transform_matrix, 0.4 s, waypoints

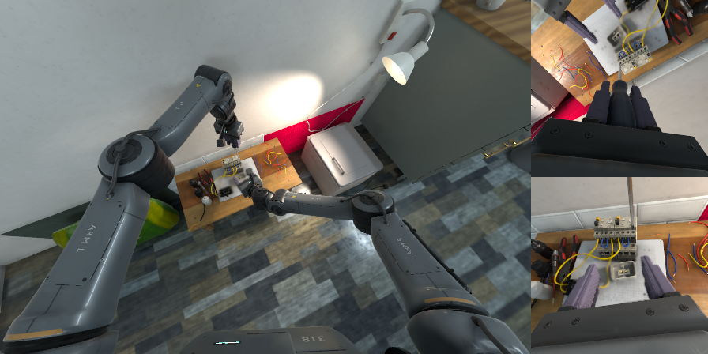R 551 95 401, 70 43 -57, 52 -85 0, 64. L 644 115 551, 3 -1 -100, 37 93 0, 30. Base. Head -2 67. Camera 218 -2 1175, 39 -1 -92, -4 -100 0
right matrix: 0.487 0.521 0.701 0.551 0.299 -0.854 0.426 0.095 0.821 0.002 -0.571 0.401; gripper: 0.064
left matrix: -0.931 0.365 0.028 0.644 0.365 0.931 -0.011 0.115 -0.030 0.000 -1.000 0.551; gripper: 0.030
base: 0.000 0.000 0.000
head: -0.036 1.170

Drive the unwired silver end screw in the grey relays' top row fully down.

right matrix: 0.487 0.521 0.701 0.551 0.299 -0.854 0.427 0.095 0.820 0.002 -0.572 0.401
left matrix: -0.991 0.130 0.029 0.645 0.130 0.992 -0.008 0.115 -0.030 -0.004 -1.000 0.546; gripper: 0.000
